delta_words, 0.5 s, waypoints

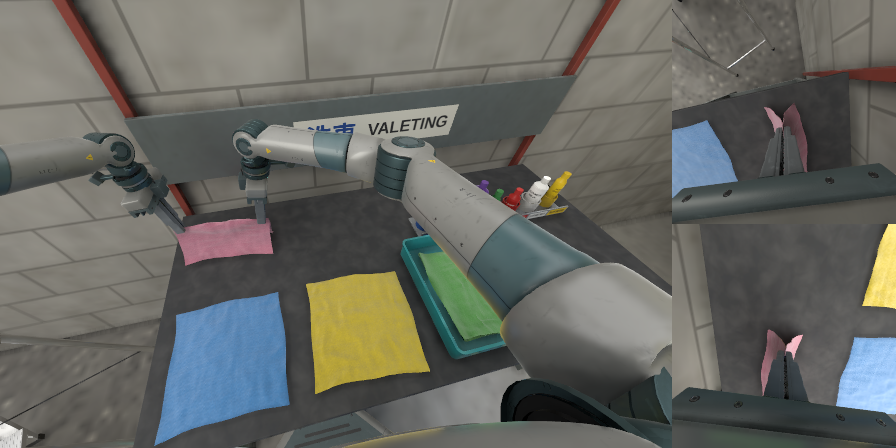R -221 563 525, -14 99 -2, 16 0 -99, 2. L -448 562 487, 14 99 2, -16 1 99, 2. Base. Head -12 48. Camera 685, 0 75 67, 100 0 0

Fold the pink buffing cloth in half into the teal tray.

R up 71 tipaway 0 close 2 L up 70 tipaway 0 close 2 B500500500
